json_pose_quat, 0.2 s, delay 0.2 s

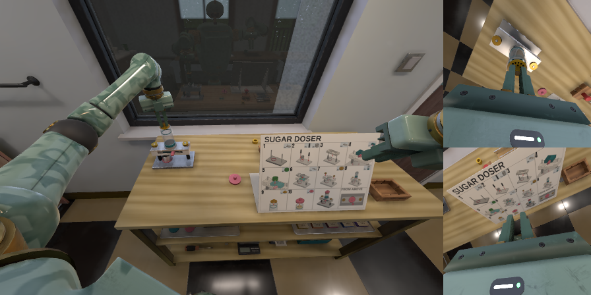R 479 -192 346, 48 10 -87, 18 -98 -1, 14. L 553 454 232, 1 0 -100, 73 -68 1, 10. Base. Camera 148 31 571, 69 28 -67, 37 -93 0
{"right": {"position": [0.479, -0.192, 0.346], "rotation": [0.030, -0.963, -0.087, -0.252], "gripper": 0.014}, "left": {"position": [0.553, 0.454, 0.232], "rotation": [0.002, 0.918, 0.397, 0.003], "gripper": 0.010}, "base": [0.000, 0.000, 0.000]}

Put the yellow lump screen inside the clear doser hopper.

{"left": {"position": [0.553, 0.455, 0.225], "rotation": [0.001, 0.918, 0.398, 0.005], "gripper": 0.000}}
